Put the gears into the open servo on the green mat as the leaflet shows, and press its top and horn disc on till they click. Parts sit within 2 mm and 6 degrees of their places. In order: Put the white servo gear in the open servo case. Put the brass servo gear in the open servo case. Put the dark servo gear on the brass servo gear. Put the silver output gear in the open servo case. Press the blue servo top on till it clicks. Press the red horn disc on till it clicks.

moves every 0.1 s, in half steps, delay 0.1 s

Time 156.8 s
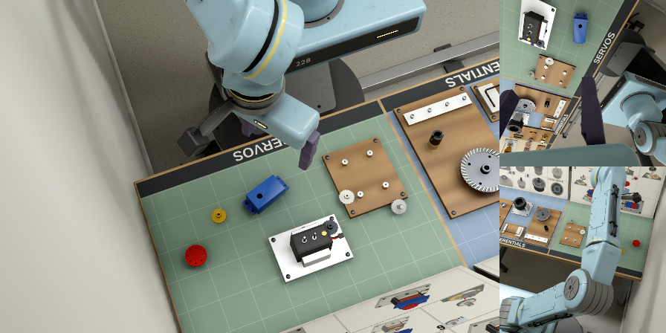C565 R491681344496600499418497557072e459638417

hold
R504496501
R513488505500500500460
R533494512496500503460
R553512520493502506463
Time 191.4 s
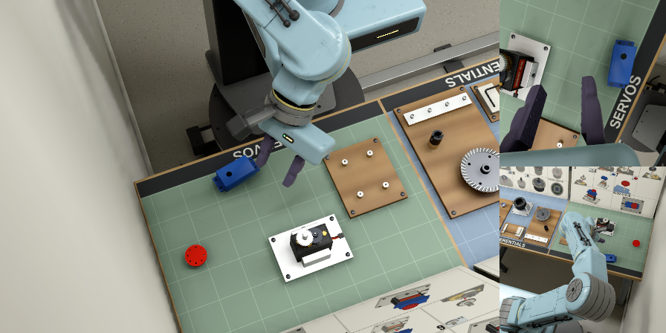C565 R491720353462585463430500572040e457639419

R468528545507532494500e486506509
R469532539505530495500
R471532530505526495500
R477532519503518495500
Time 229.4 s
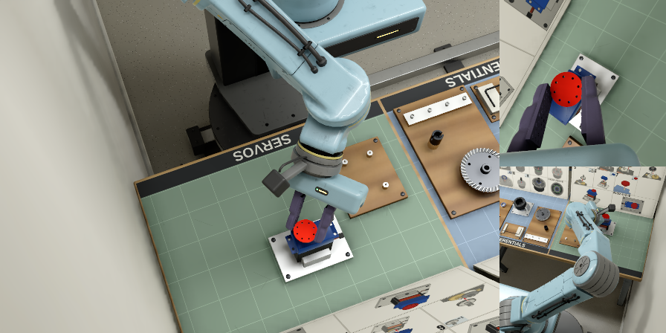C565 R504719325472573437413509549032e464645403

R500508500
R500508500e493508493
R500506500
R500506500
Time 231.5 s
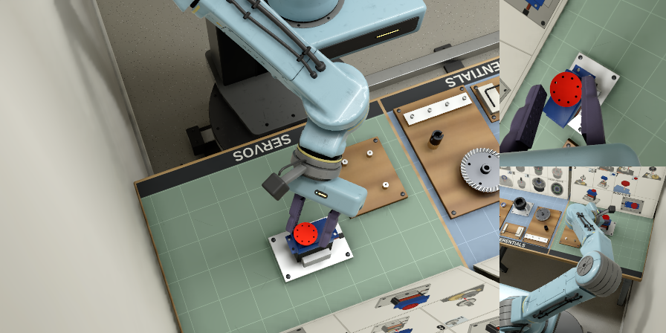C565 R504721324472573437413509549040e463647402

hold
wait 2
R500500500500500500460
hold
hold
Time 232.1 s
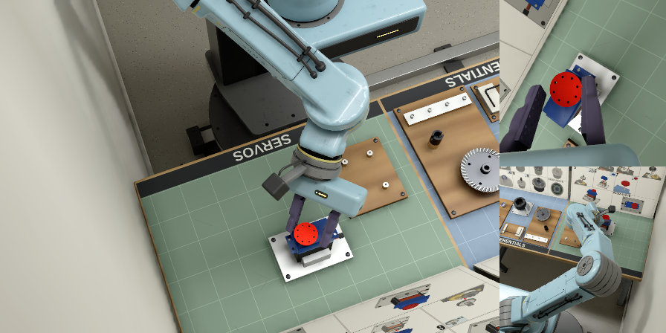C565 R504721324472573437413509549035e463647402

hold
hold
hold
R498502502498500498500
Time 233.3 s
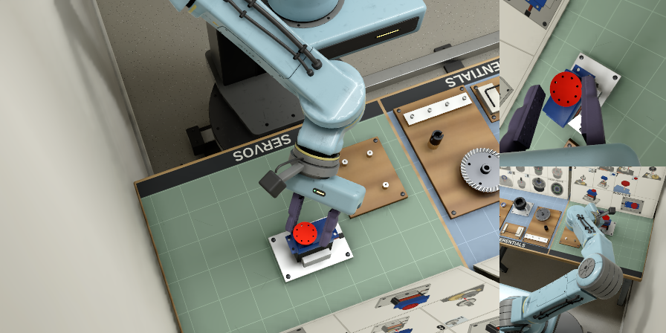C565 R504722325474572435413512548041e461647402

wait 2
R498498500504500501500
R496496501508500500500
R496492501513498502500
R498486500517498503500
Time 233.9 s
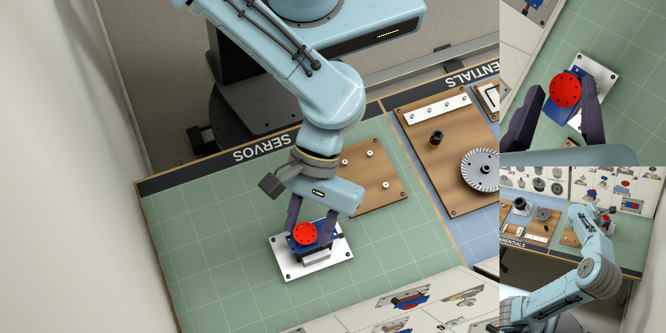C565 R503721325474575439413508548041e462646403

R502484500519500504500
R507484496517500503500
R518492486513500502500
R529498480508500500500e523510471
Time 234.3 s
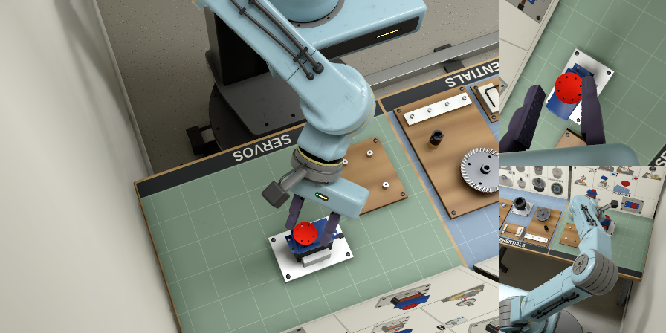C565 R505718324472581449413501549041e466644402

R523502483e514512477
R505502495
R500502500
hold
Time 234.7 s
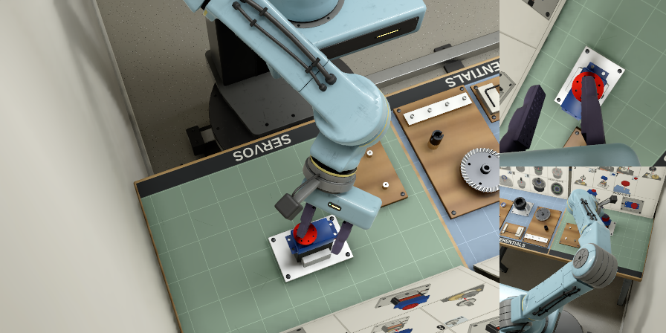C565 R508718321472582450413500549041e468645399

hold
hold
R500504500
R500506500
R500506500
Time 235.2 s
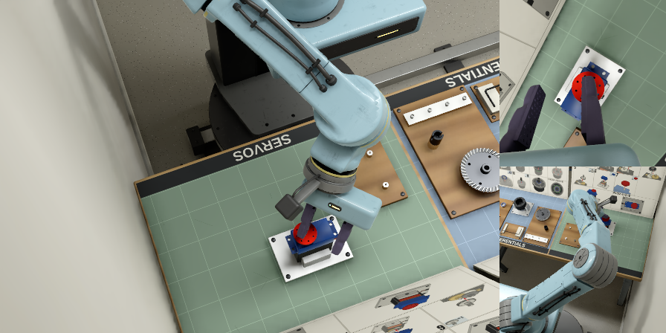C565 R508719321472582450413500549041e468646398

R500506500
R500514500
R500520500
R498524500
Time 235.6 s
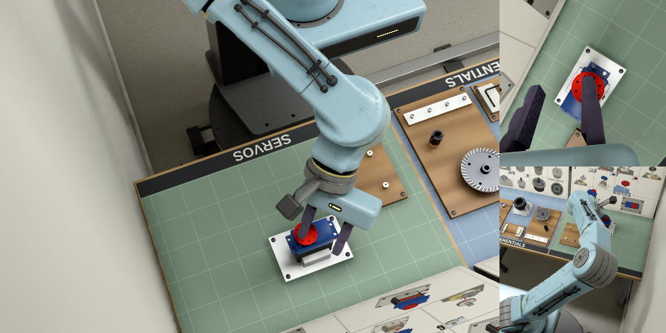C565 R508719321472581449413500549041e468646398

R498524498
R498526498
hold
hold
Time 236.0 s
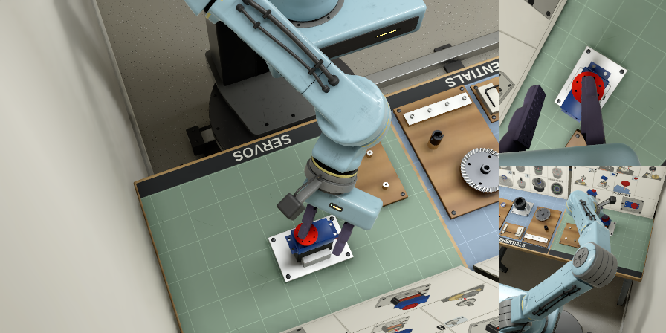C565 R508719321472581448413500549041e469646398

hold
R496516501
R496506501
R498500500
R496494503
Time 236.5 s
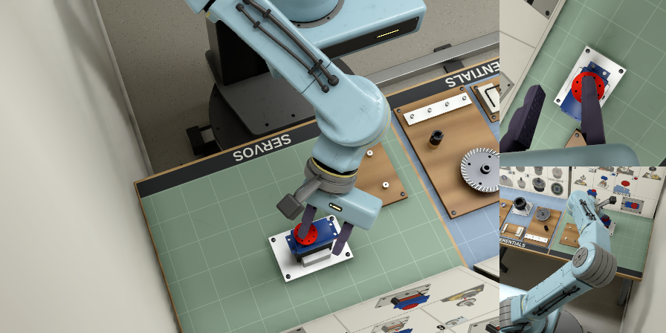C565 R508719321472582450413500549041e469645399

R480492512e483496516
R467498521e473498526
R475506517e479500517
R493512506
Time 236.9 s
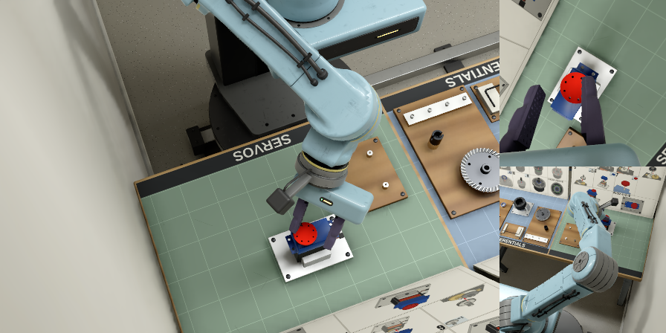C565 R503719325472582450413500549041e465645403

R502512500
R504510497
hold
hold
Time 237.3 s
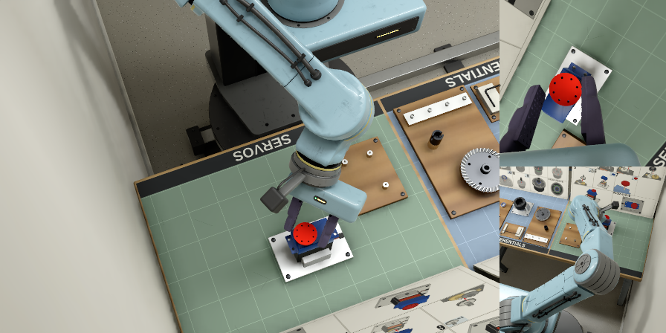C565 R504721324472582450413500549041e465646401

hold
R500502500500500500460
hold
R500500500
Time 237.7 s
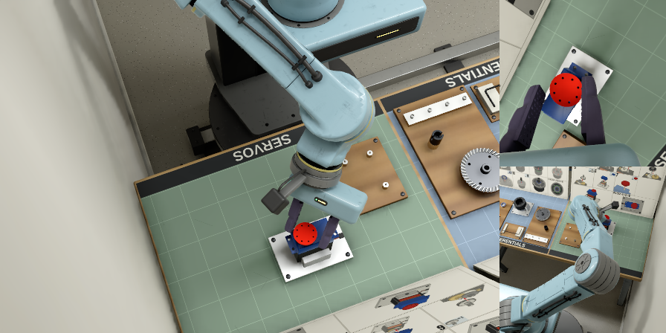C565 R504721324472582450413500549035e465646401

hold
hold
hold
R498498500
R498496500
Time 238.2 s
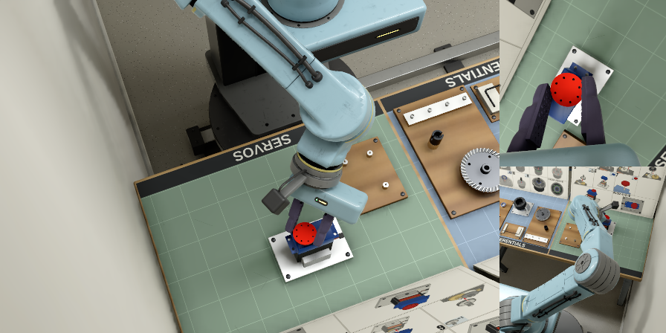C565 R504721324472582450413500549032e465646401

R500492500
R500492500
R500494500
hold
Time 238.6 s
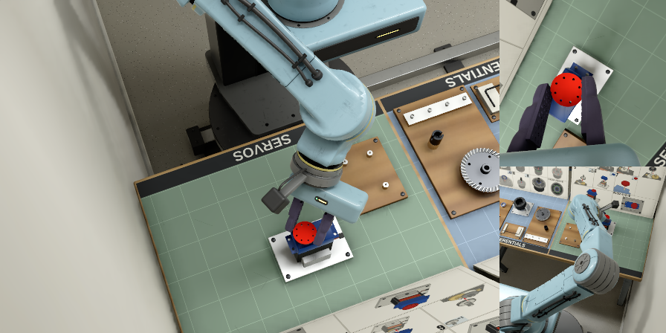C565 R504720324472582450413500549032e465645402

hold
R500500500
R500504502
R500506502
R498506500500500500510
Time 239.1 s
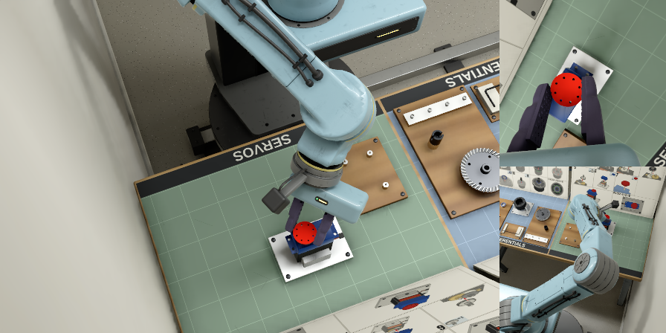C565 R504720324472582450413500549032e465645401

R498504500500500500508
hold
hold
hold
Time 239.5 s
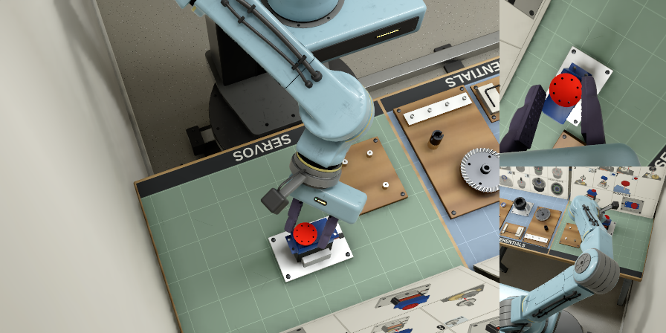C565 R504721324472582450413500549040e465645401

R500498500
R498494502
R498484502
R500472502500500500531
R504452507e504480522
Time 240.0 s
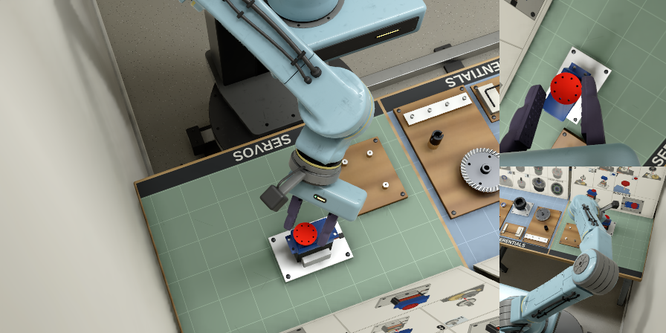C565 R504716325472582450413500549043e465643403

R507440515e508472531
R511442522e513468534
R515452525e513470532
R513464524e509478525
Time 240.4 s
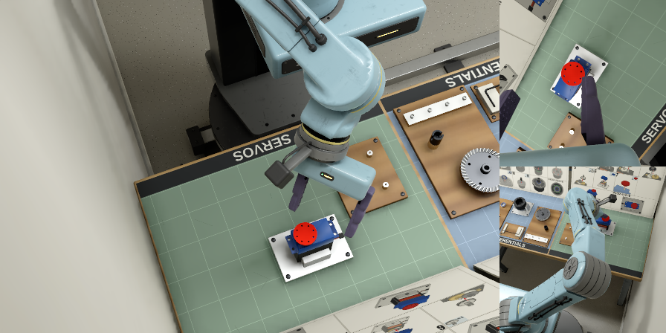C565 R506704330473582449413501549071e467637410

R510476518
R506486511
R503490505
R503492504
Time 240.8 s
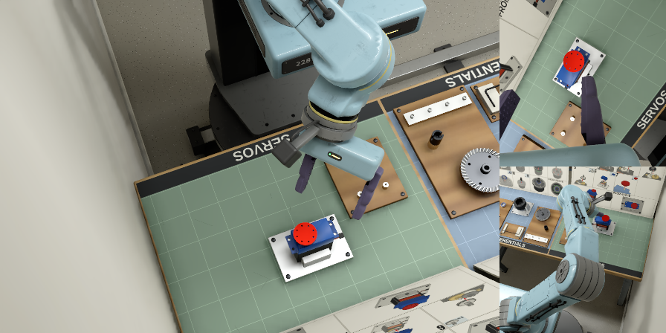C565 R508701332472582450413500549071e468634413

R500494502
hold
hold
hold
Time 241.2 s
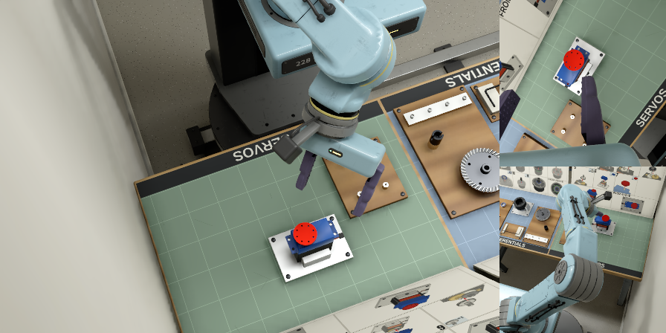C565 R508700332472582450413500549071e468634414

hold
hold
hold
hold
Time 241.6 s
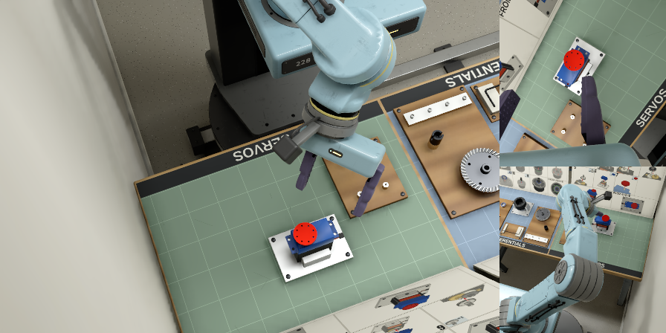C565 R508700332472582450413500549071e469634414

hold
hold
hold
hold
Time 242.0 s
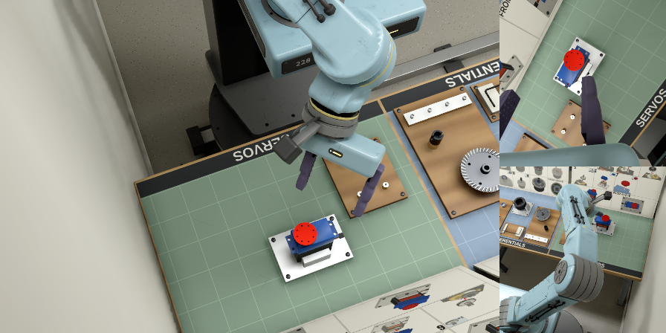C565 R508700332472582450413500549071e469634414

done
